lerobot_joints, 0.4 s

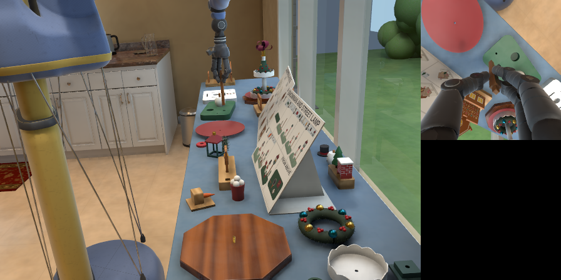R joints 92 15 -112 93 -68 1 73, 753 33 212, -1 1 -100, -8 100 1, 2, tips 0 -13 176, 15 11 177, -15 12 177. Torso joints 913. Base. Camera -183 -1573 570, 43 83 -35, 87 -49 -8
{"j1.pos": 92.4, "j2.pos": 15.0, "j3.pos": -111.8, "j4.pos": 93.0, "j5.pos": -68.4, "j6.pos": 1.3, "j7.pos": 73.3, "grip.pos": 1, "thumb_x.pos": 0.0, "thumb_y.pos": -12.7, "thumb_z.pos": 175.7, "index_x.pos": 15.2, "index_y.pos": 11.4, "index_z.pos": 177.3, "middle_x.pos": -15.2, "middle_y.pos": 12.2, "middle_z.pos": 177.1, "t1.pos": 912.6, "forward.pos": 0.0, "left.pos": 0.0, "turn_left.pos": 0.0}

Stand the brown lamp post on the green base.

{"j1.pos": 90.5, "j2.pos": 12.0, "j3.pos": -113.4, "j4.pos": 87.5, "j5.pos": -65.8, "j6.pos": 0.9, "j7.pos": 71.6, "grip.pos": 0, "thumb_x.pos": 0.0, "thumb_y.pos": 3.7, "thumb_z.pos": 167.7, "index_x.pos": 15.2, "index_y.pos": -2.0, "index_z.pos": 171.8, "middle_x.pos": -15.2, "middle_y.pos": -1.7, "middle_z.pos": 170.7, "t1.pos": 912.7, "forward.pos": 0.1, "left.pos": 0.0, "turn_left.pos": 0.0}
